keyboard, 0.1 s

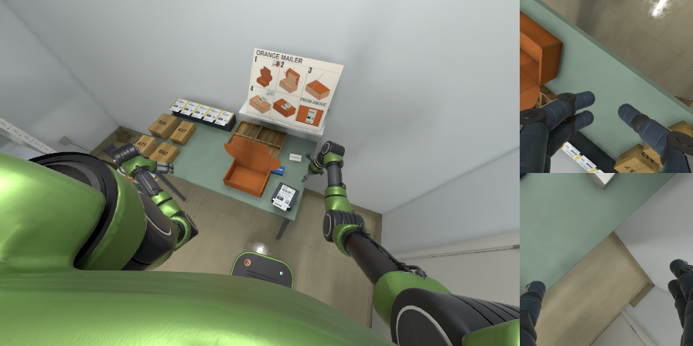R 302 836 496, 19 94 30, 79 -32 52, 126, tips 0 -75 146, 12 74 147, -12 74 147. L -462 745 450, 42 86 29, -90 43 0, 24, tips 0 21 145, 12 -20 146, -12 -20 146. Base. Camera 1766, 0 86 51, 100 0 0

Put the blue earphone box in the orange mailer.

L> x1 B 13 24 0.2
